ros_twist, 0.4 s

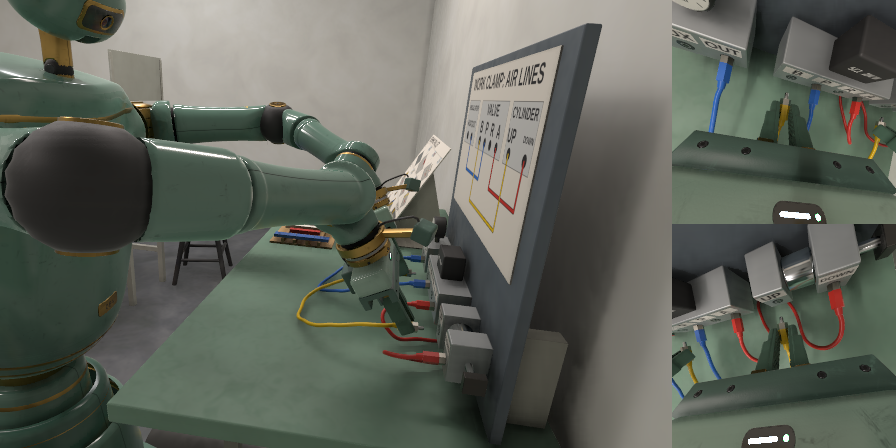R 668 -134 68, 51 10 -85, -11 -98 -18, 14. L 688 58 69, 49 -21 -85, -10 -98 18, 14. Base. Camera 557 -655 368, 0 95 -30, 100 2 7

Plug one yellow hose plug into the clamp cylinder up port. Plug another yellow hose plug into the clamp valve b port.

right_twist: {linear: {x: 0.046, y: -0.008, z: 0.002}, angular: {x: -0.01, y: -0.01, z: 0.02}}
right_gripper: {position: 0.000}
left_twist: {linear: {x: 0.048, y: -0.009, z: 0.000}, angular: {x: 0.00, y: 0.00, z: -0.04}}
left_gripper: {position: 0.000}
cmd_vel: {linear: {x: 0.000, y: 0.000}, angular: {z: 0.000}}
